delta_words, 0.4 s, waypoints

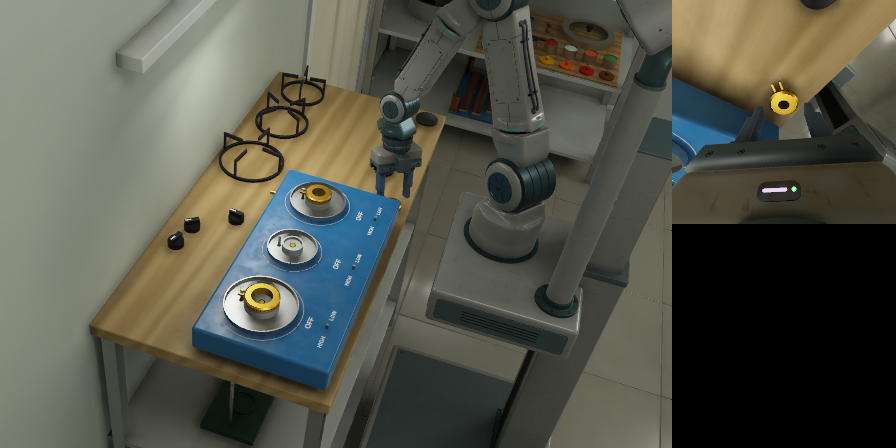R 271 1203 1482, 8 98 -20, 92 0 39, 57. Base. Camera 1246, 7 66 75, 99 -11 0

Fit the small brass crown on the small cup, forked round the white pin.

R down 21 tipaway 0
